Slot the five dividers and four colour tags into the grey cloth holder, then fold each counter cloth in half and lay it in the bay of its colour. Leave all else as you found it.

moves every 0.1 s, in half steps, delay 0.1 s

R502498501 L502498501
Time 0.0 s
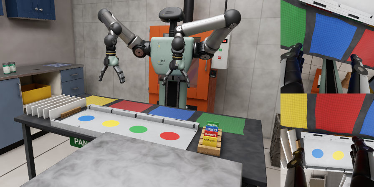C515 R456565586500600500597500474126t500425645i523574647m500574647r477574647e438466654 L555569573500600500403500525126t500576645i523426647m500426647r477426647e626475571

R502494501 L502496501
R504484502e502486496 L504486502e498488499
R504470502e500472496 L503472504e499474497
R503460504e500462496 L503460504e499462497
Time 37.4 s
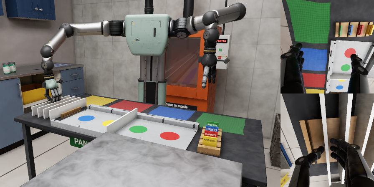C515 R361602588506600498590493457013t500484645i523515646m500515647r477515647e370491652 L587558527500600500456500410126t500576645i523426647m500426647r477426647e635466579

Rt500505500i500496500m500495500r500495500
Rt500505500i500496500m500495500r500495500
Rt500501500i500496500m500495500r500495500
Ri500496501m500500499r500500499
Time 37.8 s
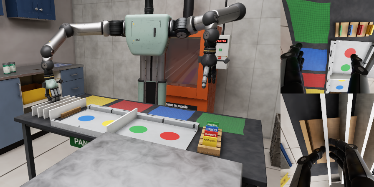C515 R361602588506600498590493457005t500487645i523511646m500510647r477510647e370491652 L587558527500600500456500410126t500576645i523426647m500426647r477426647e635466579

Rt500500499i500498500m500501499r500501499
Rt500515493i500495497m500493497r500493497
Rt500526486i500489494m500485494r500486494
Rt500533479i500484492m500481492r500481492
hold
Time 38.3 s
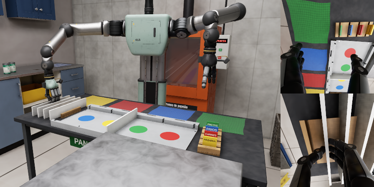C515 R361602588506600498590493457002t500489645i523509646m500509646r477509646e370491652 L587558527500600500456500410126t500576645i523426647m500426647r477426647e635466579

Ri500483492
Rt500531481
Rm500481491
hold
R501494503
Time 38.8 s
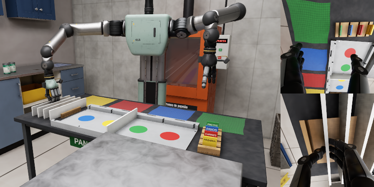C515 R361602588506600498590493458001t500490644i523509646m500509646r477509646e370491652 L587558527500600500456500410126t500576645i523426647m500426647r477426647e635466579

R501484503
R502476501
R502472501
R500464500
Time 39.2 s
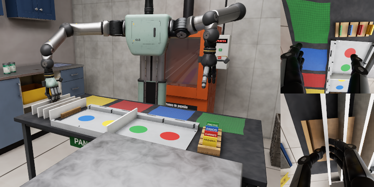C515 R361599588506600498590493458001t500490644i523509646m500509646r477509646e370490653 L587558527500600500456500410126t500576645i523426647m500426647r477426647e635466579

R501454503
R504442500
R509428495
R525434485
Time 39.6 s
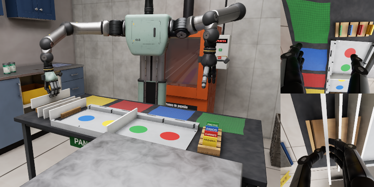C515 R361588588506600498590493457001t500490644i523509646m500509646r477509646e370488656 L587558527500600500456500410126t500576645i523426647m500426647r477426647e635466579

R553458468t500530481r500481491
R572482457e505486458
R578494453501500498500
R579498452
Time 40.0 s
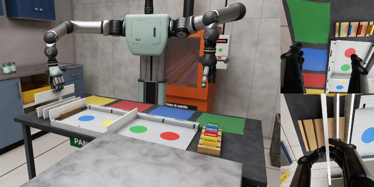C515 R372581581506600498590494458001t500490644i523509646m500509646r477508646e370485653 L587558527500600500456500410126t500576645i523426647m500426647r477426647e635466579

R580500454
R577498455
R580496454
R580498454
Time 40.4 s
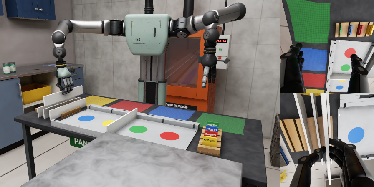C515 R389581571506600498590494457001t500490644i523509646m500509646r477508646e372484642 L587558527500600500456500410126t500576645i523426647m500426647r477426647e635466579

R580498454e523494434
R577498455
R575496454
R577498455
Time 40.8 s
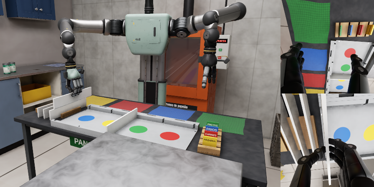C515 R409581560506600498590494457001t500490644i523509646m500509646r477508646e378484625 L588558527500600500456500410126t500576645i523426647m500426647r477426647e635465579

R577498455
R576498457
R575496454e545500435
R577498455e547498434
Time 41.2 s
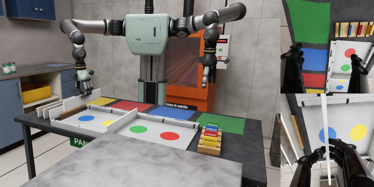C515 R423581551506600498590494457001t500490644i523509646m500509646r477508646e384485614 L588558527500600500456500410126t500576645i523426647m500426647r477426647e635465579

R575498456t500529482r500481490
R569510462
R552534472
R530546484
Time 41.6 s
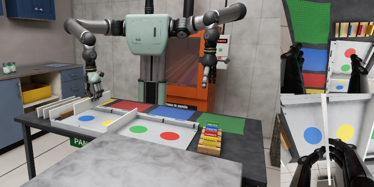C515 R439583541506600499590494457001t500490644i523509646m500509646r477508646e395486601 L588558527499600500456500410126t500576645i523426647m500426647r477426647e635466579

R511546496498498499500
R501538503
R498528504
R498514504
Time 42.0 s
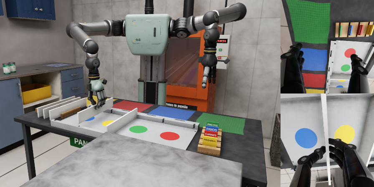C515 R442593540506600498591494458001t500490644i523509646m500509646r477508646e400492598 L588558527499600500456500410126t500576645i523426647m500426647r477426647e635466579

hold
R499500502
R499498502
hold
hold
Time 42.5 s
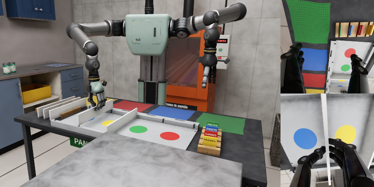C515 R442594540506600498591493458001t500490644i523509646m500509646r477508646e400493598 L588558527499600500456500410126t500576645i523426647m500426647r477426647e635466579

Rt500529483m500480490
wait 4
R496498503
hold
R498498504
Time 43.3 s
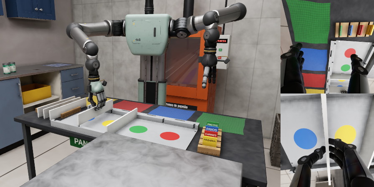C515 R441594540506600498591493458001t500489644i523509646m500509646r477508646e400493598 L588558527499600500456500410126t500576645i523426647m500426647r477426647e635466579

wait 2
R500500504
R500500504499500497500
R500500504497500496500
R501500503497500496500
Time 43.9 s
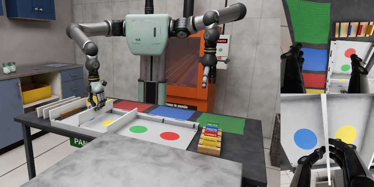C515 R442594540507600498591493458001t500489644i523509646m500509646r477508646e399494598 L588558527499600500456500410126t500576645i523426647m500426647r477426647e635466579

R498502504497500496500
R498504504
R499504502
R500504500
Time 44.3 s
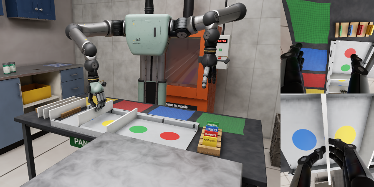C515 R442595540509599496590490458001t500489644i523509646m500509646r477508646e398495600 L588558527499600500456500410126t500576645i523426647m500426647r477426647e635466579

R499504502
R500504504
R498502504
R498500504
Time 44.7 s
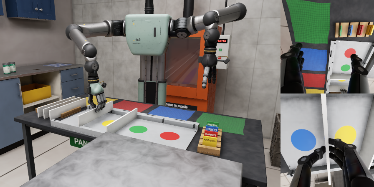C515 R442597540509599496590490459001t500489644i523509646m500509646r477508646e398495599 L588558527499600500456500410126t500576645i523426647m500426647r477426647e635466579

hold
hold
R499502502
R499506502
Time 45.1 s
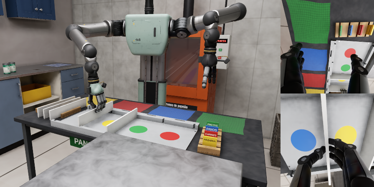C515 R442597540509599496590490459001t500489644i523509646m500509646r477508646e398495599 L588558527499600500456500410126t500576645i523426647m500426647r477426647e635466579

R500508504
R500508504
R499510502t500528484r500480490
R499510502
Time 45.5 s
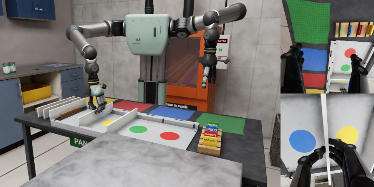C515 R442599540509599496590490459001t500489644i523509646m500509646r477508646e399497599 L588558527499600500456500410126t500576645i523426647m500426647r477426647e635466579

R498508504
R498508504
R498508504e509500491
R498508504
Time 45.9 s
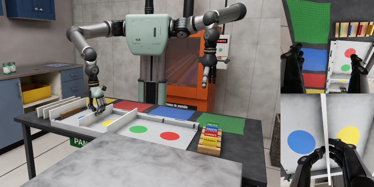C515 R442602540509599496590490459001t500489645i523509646m500508646r477508646e399498599 L588558527499600500456500410126t500576645i523426647m500426647r477426647e635466579

R498508504
hold
hold
R498504504t500522489i500487494m500484493r500485493
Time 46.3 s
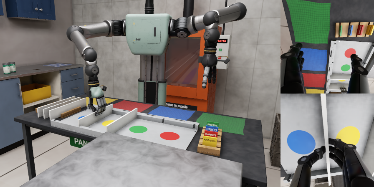C515 R442602540509599496590490459001t500489644i523509646m500508646r477508646e400497599 L588558527499600500456500410126t500576645i523426647m500426647r477426647e635465579

R498500504t500508497i500496498m500494498r500495498
Rt500499500i500501500m500501500r500501500
hold
hold
Rt500500499i500501500m500501500r500501500
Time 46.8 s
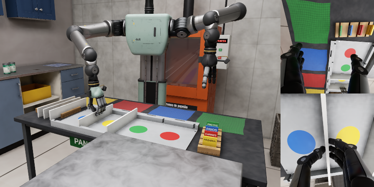C515 R442602540509599496590490459005t500487645i523511646m500510647r477510646e399497599 L588558527499600500456500410126t500576645i523426647m500426647r477426647e635465579

Rt500497500i500503500m500503500r500503500
Rt500493500i500507500m500508500r500508500
Rt500493500m500507500
Rt500496500i500504500m500504500r500505500
hold
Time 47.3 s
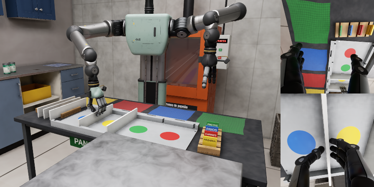C515 R442602540509599496590490458016t500482645i523516646m500516647r477516646e399497599 L588558527499600500456500410126t500576645i523426647m500426647r477426647e635465579

R499492502
R499482502
R499470502
R499462502
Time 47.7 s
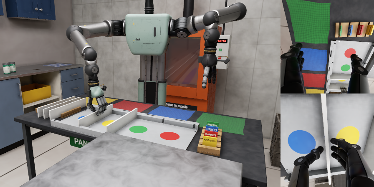C515 R442600540509599496590490459019t500481645i523517646m500517647r477518646e399497599 L588558527499600500456500410126t500576645i523426647m500426647r477426647e635465579

R493452505
R485440513
R465448523
R439474539
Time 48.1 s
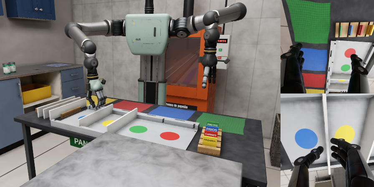C515 R440590541509599496590490458019t500481645i523518646m500517647r477518646e396491601 L588558527499600500456500410126t500576645i523426647m500426647r477426647e635465579

R423492549502500501500e456486550
R419498552
R423498549
R420498550
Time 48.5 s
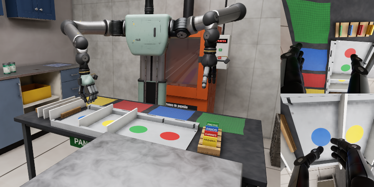C515 R426587550509600496590490458019t500481645i523518646m500517647r477518646e386488612 L588558527499600500456500410126t500576645i523426647m500426647r477426647e635466579

R422498551
R422500551
R422500551
R422498551501500503500e477494553
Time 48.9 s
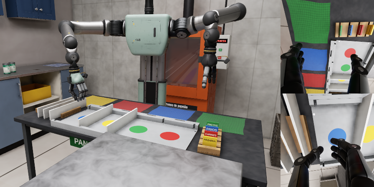C515 R409587560509600496590490458019t500481645i523518646m500517647r477518646e377488627 L588558527499600500456500410126t500576645i523426647m500426647r477426647e635466579

R423498549e483488549
R423498549
R423498549
R424500552
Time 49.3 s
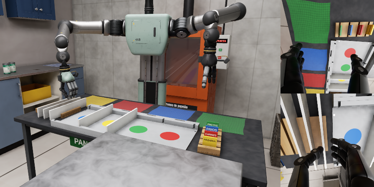C515 R391587571508600497591491458019t500481645i523518646m500517647r477518646e373486640 L588558527499600500456500410126t500576645i523426647m500426647r477426647e635466579

R425502550
R427508549
R444524537
R473540520
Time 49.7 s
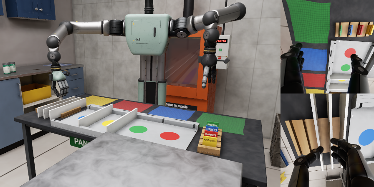C515 R375588581509600497591491458019t500481645i523518646m500517647r477518646e370487651 L588558527500600500456500410126t500576645i523426647m500426647r477426647e635466579

R492544507
R501534503
R502524501
R501520503
